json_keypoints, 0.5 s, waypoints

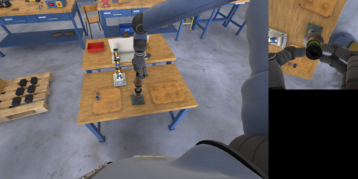R 711 -159 328, 0 0 -100, -97 -24 0, 32, tips 0 -28 158, 15 26 160, -15 26 160. Base. Head -11 52. Camera 132 -19 930, 60 -11 -79, -18 -98 0
{"arm": {"points": [710.8, -159.5, 447.6, 736.3, -152.7, 327.7, 685.7, -165.4, 327.6], "thumb": [0.0, -28.4, 158.4], "index": [15.2, 26.5, 159.7], "middle": [-15.2, 26.0, 160.2]}, "base": [0.0, 0.0, 0.000], "head": [-0.185, 0.913]}

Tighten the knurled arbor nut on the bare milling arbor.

{"arm": {"points": [710.0, -161.0, 447.7, 724.5, -172.3, 327.7, 696.1, -148.6, 327.8], "thumb": [0.0, -21.9, 155.5], "index": [15.2, 21.5, 157.7], "middle": [-15.2, 19.9, 157.9]}}
